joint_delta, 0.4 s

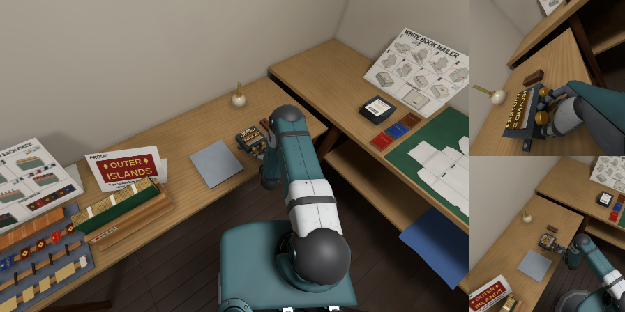R joints -1 83 107 -74 102, 597 41 34, 76 60 -23, 49 -77 -41, 10, tips 0 29 124, 30 63 126, 7 45 70. Torso joints 785. Base. Head -2 58. Camera 9 171 923, 53 -2 -85, -3 -100 0

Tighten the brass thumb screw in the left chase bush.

R500500500500500490t512516499i494484496m500500500 B500500500
